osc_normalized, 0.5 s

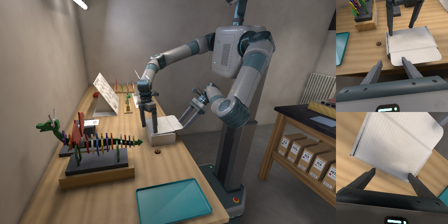R 609 71 960, -7 12 -99, -37 92 14, 120. L 417 140 1001, 63 0 -77, 0 -100 0, 72. Base. Camera 786 983 1478, -28 -87 -40, -96 29 4

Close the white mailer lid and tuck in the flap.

[0.000, -0.005, 0.000, 0.000, 0.000, 0.000, -0.87, -0.019, -0.480, -0.227, 0.001, 0.412, 0.004, -0.82, 0.000, 0.000, 0.000]
